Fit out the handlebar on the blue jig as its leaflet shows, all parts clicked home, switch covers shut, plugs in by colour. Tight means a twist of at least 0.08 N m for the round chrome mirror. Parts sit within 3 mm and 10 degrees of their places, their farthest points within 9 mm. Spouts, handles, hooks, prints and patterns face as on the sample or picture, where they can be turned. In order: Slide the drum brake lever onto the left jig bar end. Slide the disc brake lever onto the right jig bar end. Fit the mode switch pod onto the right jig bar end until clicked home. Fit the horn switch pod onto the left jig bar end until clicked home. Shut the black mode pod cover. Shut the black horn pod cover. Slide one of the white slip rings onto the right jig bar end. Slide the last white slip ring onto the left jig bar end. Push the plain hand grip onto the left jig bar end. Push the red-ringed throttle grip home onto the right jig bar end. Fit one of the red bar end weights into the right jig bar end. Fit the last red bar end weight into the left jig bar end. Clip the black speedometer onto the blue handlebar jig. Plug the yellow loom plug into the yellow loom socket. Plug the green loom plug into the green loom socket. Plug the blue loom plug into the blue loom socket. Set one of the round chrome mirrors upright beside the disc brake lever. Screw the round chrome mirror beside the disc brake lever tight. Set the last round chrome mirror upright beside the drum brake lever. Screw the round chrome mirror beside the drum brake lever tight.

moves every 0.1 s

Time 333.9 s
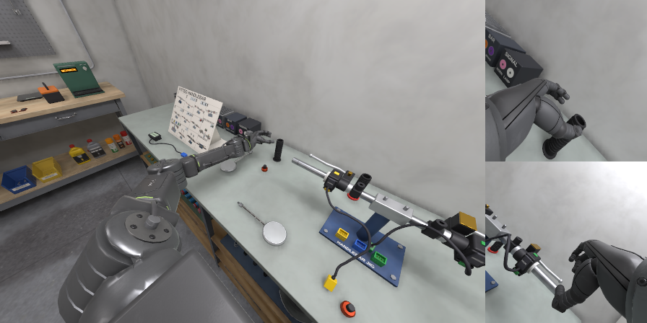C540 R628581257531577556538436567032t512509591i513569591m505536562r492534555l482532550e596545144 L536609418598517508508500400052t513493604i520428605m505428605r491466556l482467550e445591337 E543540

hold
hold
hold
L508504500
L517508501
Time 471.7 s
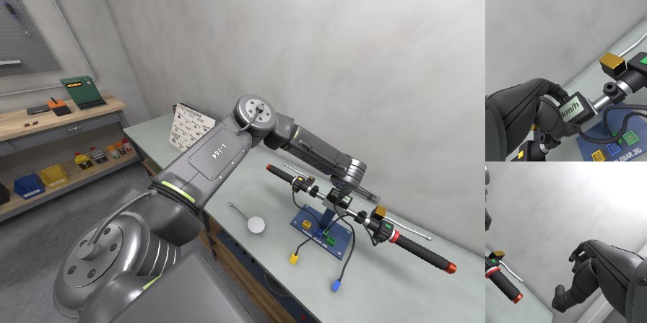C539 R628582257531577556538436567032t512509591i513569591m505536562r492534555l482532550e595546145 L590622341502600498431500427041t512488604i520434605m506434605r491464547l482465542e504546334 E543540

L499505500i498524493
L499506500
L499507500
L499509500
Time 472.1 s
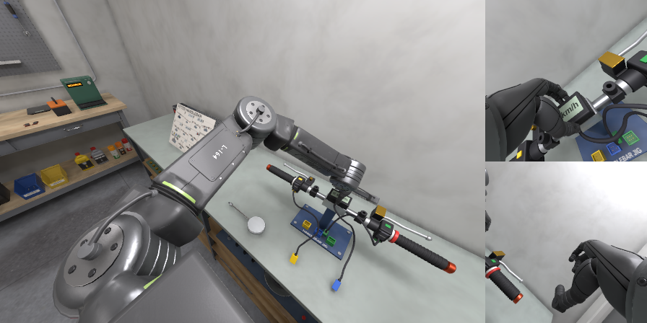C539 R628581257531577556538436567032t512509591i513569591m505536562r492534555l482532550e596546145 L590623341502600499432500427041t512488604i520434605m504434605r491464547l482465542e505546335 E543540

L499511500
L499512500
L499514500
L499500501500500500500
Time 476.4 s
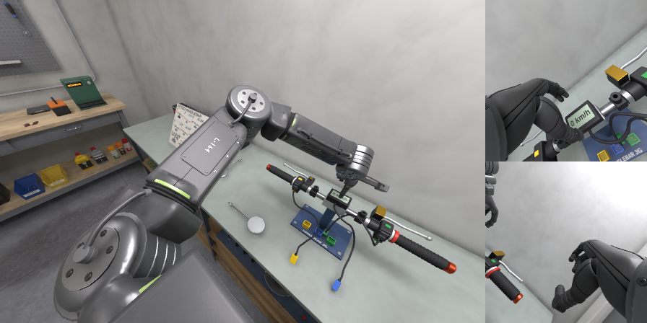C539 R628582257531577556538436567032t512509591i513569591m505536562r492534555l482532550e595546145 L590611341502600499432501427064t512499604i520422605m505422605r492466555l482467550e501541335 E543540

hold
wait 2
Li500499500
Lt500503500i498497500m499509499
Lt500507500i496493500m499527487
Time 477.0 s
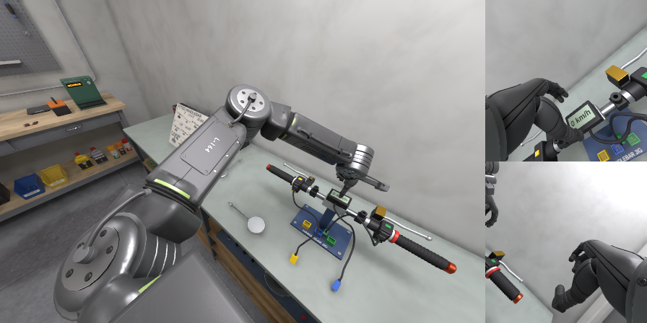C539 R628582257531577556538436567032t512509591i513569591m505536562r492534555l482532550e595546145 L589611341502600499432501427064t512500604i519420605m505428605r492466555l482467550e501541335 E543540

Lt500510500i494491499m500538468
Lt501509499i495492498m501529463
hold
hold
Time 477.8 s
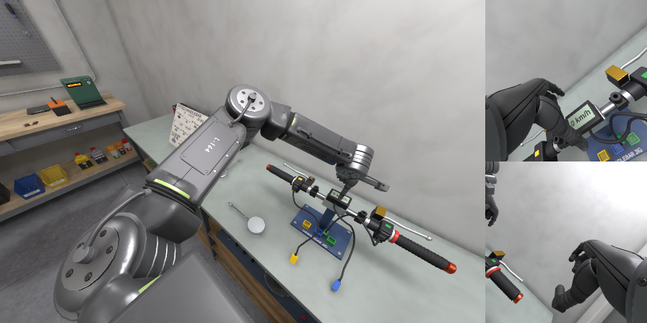C539 R627582257531577556538436567032t512509591i513569591m505536562r492534555l482532550e595546145 L589611341502600499431501428057t513509604i513416605m505463562r492466555l482467550e501541335 E543540

R481529497 L486497489503513501500t500489501i500516501
R474540496 L480496483505519501500t499489500i499512500
R470546495 L476495481506522501500t499490500i499512500
R469549495 L475495480506523500500t500489500i500512500
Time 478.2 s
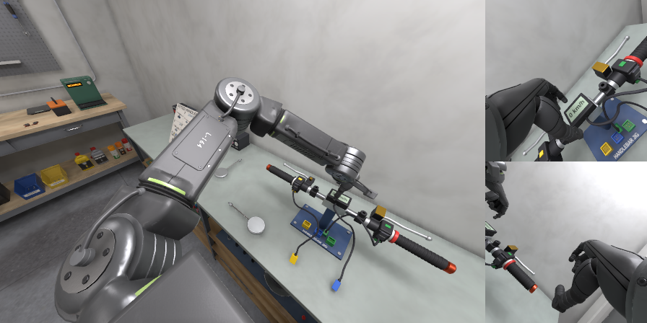C539 R620596256532577556538436567032t512509591i513569591m505536562r492534555l482532550e596552145 L583610336502600505418504444034t512495605i512433605m505463562r492466555l482467550e496538337 E543540

R469549495 L474495479506524500500t500488500i500505500
R469550496 L475497479506524501500t500490500i500505500e477491505
R469550496 L475500479506524501500t500491500
R470549495 L474504479506524501500t500497500i501509499
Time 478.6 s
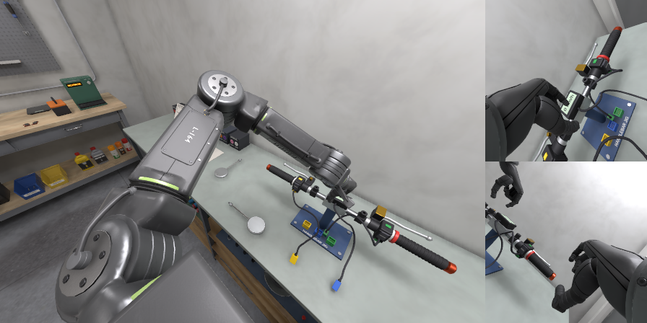C539 R610612255532577556538436566032t512509591i513569591m505536562r492534555l482532550e599562146 L575609330504599511405507469019t513483605i512440605m505463562r492466555l482467550e487535339 E543540

R470549495 L474508478506524501500t501481495i503522493m500500498r500500498l500500498e478506508
R470549495 L474514479506524501500t500499500i500501500m499500500r500500501l501500500e478514510
R470548496 L474520479506524501500t500502500i499492501m500500501r500500501l500500501
R473543496 L474528480506524501500m500500501
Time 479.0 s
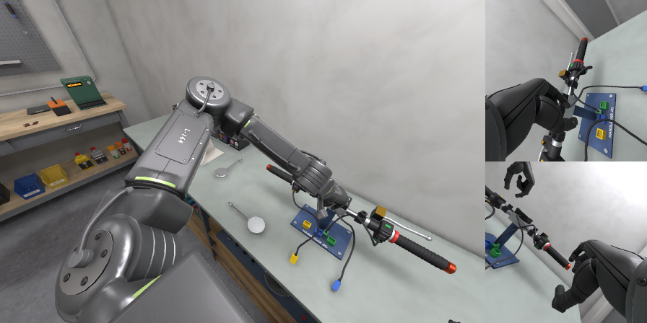C539 R601629254532577556538436567032t512509591i513569591m505536562r492534555l482532550e598576148 L567615323507598518400507497013t513480604i513444605m505463562r492466555l482467550e480538342 E543540

R477536497 L474535479506524501500
R485523497 L474542479506524501500
L474548479506524501500
R497503499 L474551479506524501500
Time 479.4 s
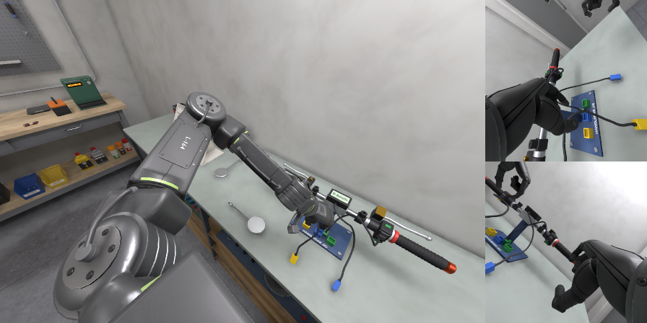C539 R596637253532577556538436567032t512509591i513569591m505536562r492534555l482532550e596584149 L559629316511597522403506525017t513481604i513440605m505463562r492466556l482467550e476547345 E543540

L474552479506524501500
L474552479506524501500
L475550480506523501500
L478543483505520500500e500526500
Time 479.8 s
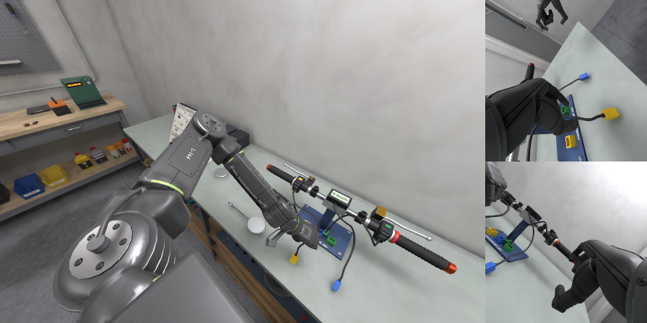C539 R596637253531577556538436567032t512509591i513569591m505536562r492534555l482532550e596584149 L551646310517595525414502551017t513481604i513440605m505463562r492466556l482467550e475559346 E543540

L482534486504516500500
L489521491502510500500
hold
hold
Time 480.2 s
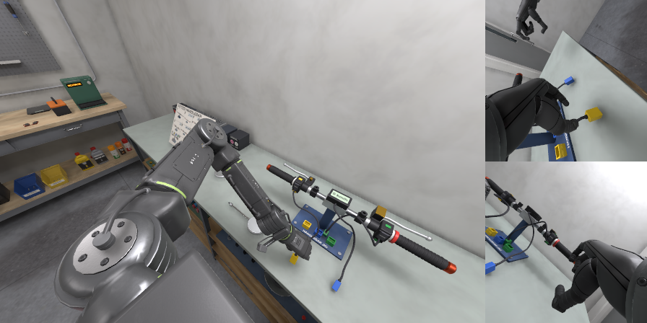C539 R596637253531577556538436567032t512509591i513569591m505536562r492534555l482532550e596584149 L548653307520595526420500560017t513481604i513440605m505463562r492466556l482467550e475564346 E543540

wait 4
L500499500
hold
hold
hold
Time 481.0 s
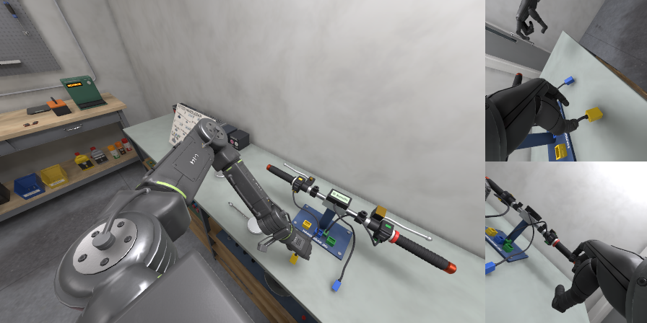C539 R596637253531577556538436567032t512509591i513569591m505536562r492534555l482532550e596584149 L548653307520595526420500560017t513481604i513440605m505463562r492466556l482467550e475564346 E543540

L501510502499501500500
L502521505498502500500
L504528506498503500500
L504528506
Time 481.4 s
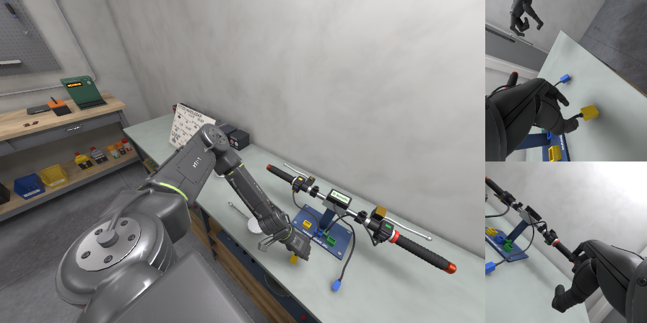C539 R596637253531577556538436567032t512509591i513569591m505536562r492534555l482532550e596584149 L549660309520595523422501562017t513481604i513440605m505463562r492466556l482467550e476568345 E543540

L503526505499502500500
L502522505
L501515503
hold
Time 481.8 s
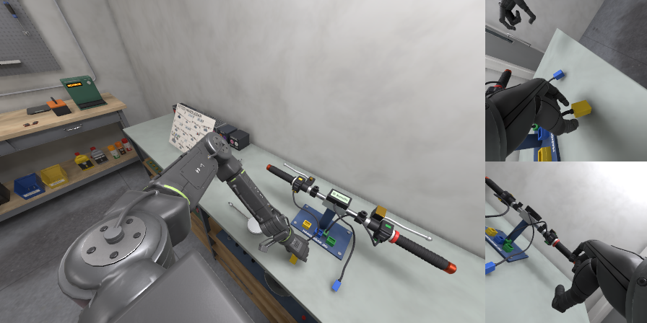C539 R596637253531577556538436567032t512509591i513569591m505536562r492534555l482532550e596584149 L550667310520595522423502563017t513481604i513440605m505463562r492466556l482467550e478574344 E543540

hold
Lt500498500i500501500
Lt500495500i500503500
hold
Lt500496500i500503500
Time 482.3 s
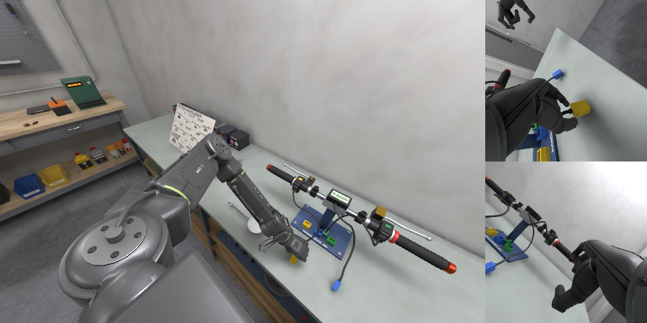C539 R596637253531577556538436567032t512509591i513569591m505536562r492534555l482532550e596584149 L550667310521595522422502563012t513478604i513442605m505464562r492466556l482467550e478574344 E543540

Lt500497500i500503500
Lt500497500i500503500
Lt500497500i500503500
Lt500497500i500503500
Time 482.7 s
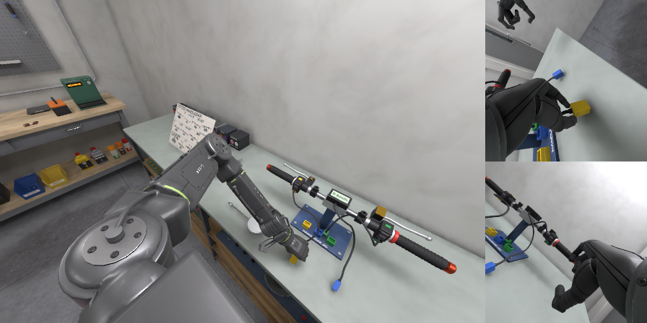C539 R596637253531577556538436567032t512509591i513569591m505536562r492534555l482532550e596584149 L550667310521595523422502563008t513475604i513445605m505464562r492466556l482467550e478574344 E543540

Lt500501500i499500500
Lt500497499i500504499r500500499l501500499
Lt501494498i501505498m500500497r500500497l501500498
hold
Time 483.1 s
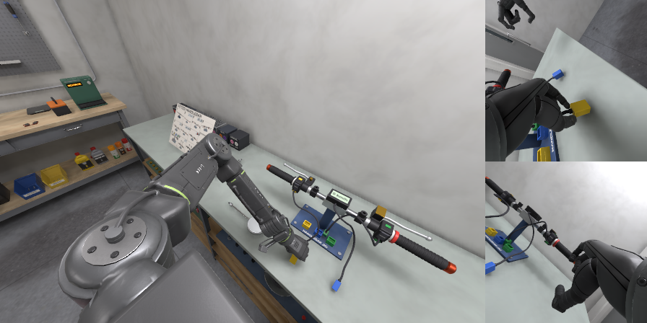C539 R596637253531577556538436567032t512509591i513569591m505536562r492534555l482532550e596584149 L550667310521595523422502563005t513473604i513447605m505464562r492466555l482467549e478574344 E543540

Li501504499l500500498
Lm500500497r500500498l500500498
Lt500498500r500500498
Lm500500497r500500498l500500498
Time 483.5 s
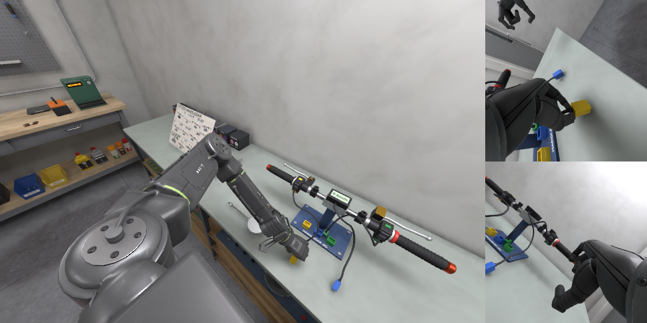C539 R596637253531577556538436567032t512509591i513569591m505536562r492534555l482532550e596584149 L550667310521595523422502563001t513470603i514449604m505463558r492466552l482467547e478574344 E543540

Li500502500m500500498r500500498
Lm500500498r500499498l500499498
Lt500498500i500503500m500499499
Lt501496499i501505499m500499499r500499499
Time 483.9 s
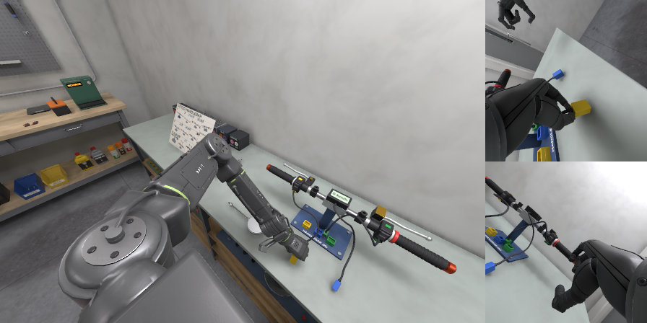C539 R596637253531577556538436567032t512509591i513569591m505536562r492534555l482532550e596584149 L550667310521595523422502563001t513470603i513450604m505463555r492466550l482466545e478574344 E543540

Lt501494498i501506498m500499498r500499498l500499499
L499495500t501492497i501508497
L499487500t501491497i501509497l500499499
L499479500m500500499r500499499l500499499
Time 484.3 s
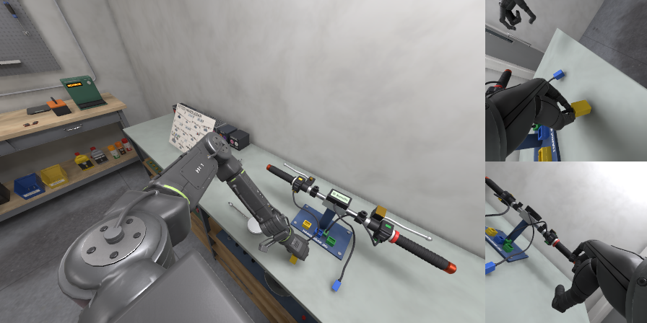C539 R596637253531577556538436567032t512509591i513569591m505536562r492534555l482532550e596584149 L550666310521595522422502563001t513469603i513450604m505462554r492465548l482465544e477573344 E543540

L499475499t501496499i501504499
L500478499
Lm500500501r500500501l501501501
L499494500
